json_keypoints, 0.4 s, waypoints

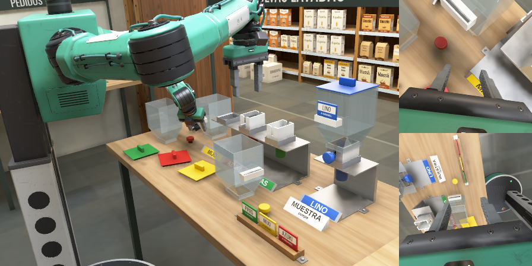R 500 -362 439, 0 0 -100, -98 -21 0, 60. L 524 272 113, 34 43 -84, 79 -62 1, 59. Base. Camera 106 -1285 710, 25 90 -36, 95 -29 -8
{"right": {"points": [500.4, -361.9, 559.4, 539.8, -353.4, 439.4, 461.2, -370.0, 439.4]}, "left": {"points": [483.7, 221.2, 213.7, 555.4, 248.2, 113.3, 493.4, 296.6, 112.8]}, "base": [0.0, 0.0, 0.000]}

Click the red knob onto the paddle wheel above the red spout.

{"right": {"points": [500.3, -361.3, 559.6, 539.6, -352.9, 439.7, 461.0, -369.4, 439.6]}, "left": {"points": [479.1, 310.9, 153.1, 550.1, 370.8, 67.5, 478.7, 403.8, 67.6]}, "base": [0.1, -0.1, 0.000]}
